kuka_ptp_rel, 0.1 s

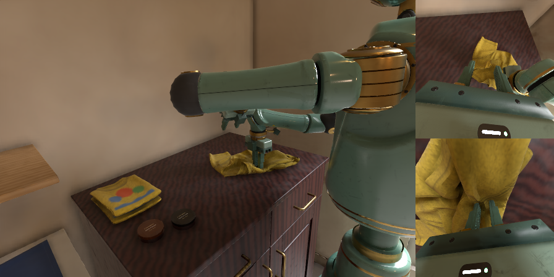R joints 42 4 -50 80 79 -130 19, 445 -30 24, 0 0 -100, -98 20 0, 21. L joints 90 38 -97 119 66 -74 -91, 500 76 214, 60 -28 -75, -42 -91 0, 44. Torso joints 442. Base. Camera -78 726 487, 69 -63 -35, -69 -72 -6

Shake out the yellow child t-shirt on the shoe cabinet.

R: GRIP(17.5)
